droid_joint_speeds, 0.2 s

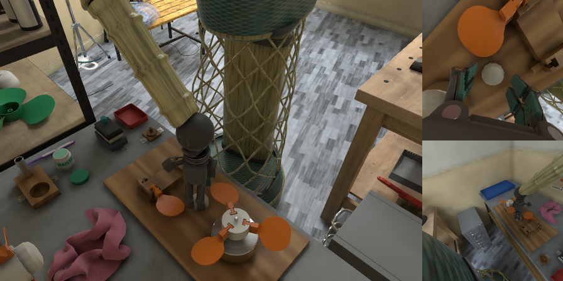R joints 101 -8 41 89 -72 -42 -27, 653 189 66, 0 -1 -100, -94 -34 0, 70. Torso joints 829. Base. Camera 1075 487 775, -61 -37 -70, -50 86 -1

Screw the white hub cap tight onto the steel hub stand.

[-0.12, 0.01, -0.01, -0.06, -0.10, 0.00, 0.02, 0.37, 0.008, 0.000, 0.000, 0.00]
